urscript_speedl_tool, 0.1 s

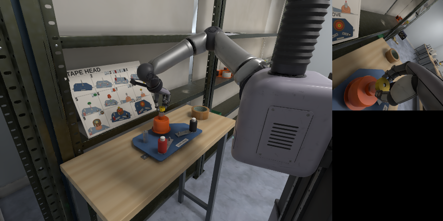R -14 325 745, 1 100 0, 66 0 75, 25, tips 13 20 104, 20 58 105, 5 58 105, -8 37 47. Base. Camera 1370, 1 41 91, 100 -2 0

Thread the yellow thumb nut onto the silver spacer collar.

speedl(in_tool([0.000, 0.000, 0.000, 0.00, 0.00, -0.17]), a=5)
rq_move(222)
set_thumb([-0.005, -0.055, 0.015])
set_index([0.002, 0.031, 0.009])
set_middle([0.002, 0.039, 0.009])
set_ring([0.000, 0.000, 0.000])
set_base([0.000, 0.000, 0.00])
